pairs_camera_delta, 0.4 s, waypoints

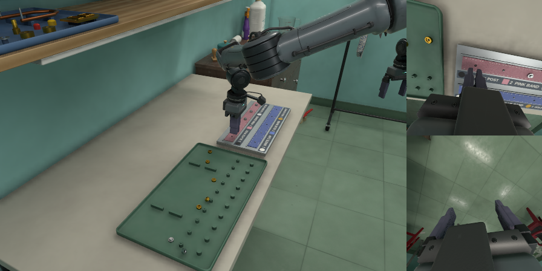R 844 -187 1354, 1 85 52, 97 -12 19, 94. L 118 -22 1137, 0 85 53, 44 -47 76, 8. Base. Camera 627, -1 -85 -52

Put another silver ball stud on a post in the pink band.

R: position x=+0 y=+0 z=+0 rotation rx=+0.0 ry=+0.0 rz=+0.0 | L: position x=-48 y=+59 z=-96 rotation rx=+0.0 ry=+0.2 rz=-0.4 grip=+1
